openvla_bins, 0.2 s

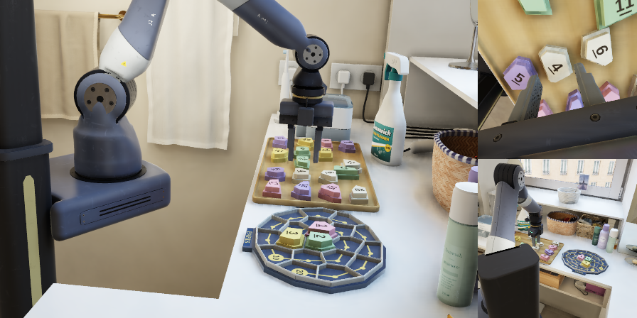R 140 -7 1238, -3 96 29, 99 8 -14, 43. Base. Camera 414, 4 -96 -29

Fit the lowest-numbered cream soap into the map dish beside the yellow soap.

127 139 132 128 128 128 99 128 128 128
